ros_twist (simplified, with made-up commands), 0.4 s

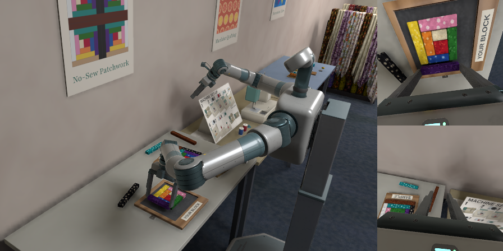R 695 -237 313, 57 0 -82, -1 -100 0, 45. L 502 443 56, 1 24 -97, -100 5 0, 124. Base. Camera -167 1520 1106, 40 -79 -46, -87 -48 7

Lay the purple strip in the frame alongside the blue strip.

right_twist: {linear: {x: 0.000, y: 0.000, z: 0.000}, angular: {x: 0.00, y: 0.00, z: 0.00}}
right_gripper: {position: 0.045}
left_twist: {linear: {x: -0.001, y: -0.004, z: -0.036}, angular: {x: 0.00, y: 0.00, z: 0.00}}
left_gripper: {position: 0.119}
cmd_vel: {linear: {x: 0.000, y: 0.000}, angular: {z: 0.000}}
